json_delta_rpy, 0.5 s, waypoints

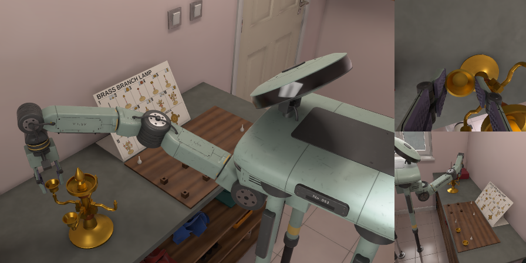R 756 351 1026, -3 -3 -100, -44 -90 4, 43. Base. Camera -133 840 1903, 45 -67 -59, -82 -57 2

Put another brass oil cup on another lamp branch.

{"arm": {"position": {"x": -5.0, "y": 8.2, "z": -5.0}, "rotation": {"roll": -0.2, "pitch": 0.7, "yaw": 0.0}, "grip": 0.31}, "base": {"forward": 0.1, "left": 0.0, "turn_left": 0.0}}
